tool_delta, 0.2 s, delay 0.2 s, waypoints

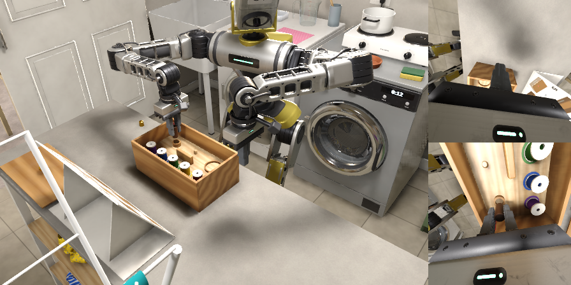R -169 724 1059, 0 100 0, -69 0 -72, 19. L 50 650 793, 0 100 0, -69 0 -72, 0. Base. Camera 852, -3 59 80, 100 5 0

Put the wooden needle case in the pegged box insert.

R501499515502500500494 B500500500
